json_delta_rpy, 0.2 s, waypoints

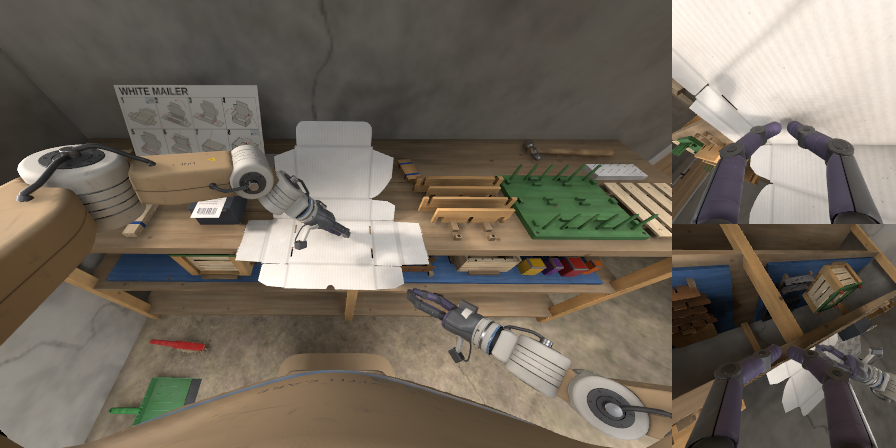R 300 -196 -7, 68 57 -47, -31 80 51, 6, tips 0 -11 146, 0 11 146. L 457 -15 27, 18 -52 -83, 52 77 -37, 6, tips 0 12 146, 0 -11 147. Base. Head 0 52. Camera 98 -2 533, 61 0 -79, 0 -100 0

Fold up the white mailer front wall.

{"right": {"position": {"x": -1.1, "y": 43.9, "z": -13.8}, "rotation": {"roll": -0.4, "pitch": -0.1, "yaw": -0.8}, "grip": 0.05, "thumb": {"thumb_x": 0.0, "thumb_y": -0.1, "thumb_z": -0.1}, "index": {"index_x": 0.0, "index_y": 0.3, "index_z": 0.1}}, "left": {"position": {"x": -0.4, "y": 0.0, "z": -4.6}, "rotation": {"roll": 0.3, "pitch": 0.0, "yaw": -1.9}, "grip": 0.04, "thumb": {"thumb_x": 0.0, "thumb_y": -0.2, "thumb_z": -0.1}, "index": {"index_x": 0.0, "index_y": 0.1, "index_z": 0.0}}, "base": {"forward": 0.1, "left": 0.0, "turn_left": 0.0}}
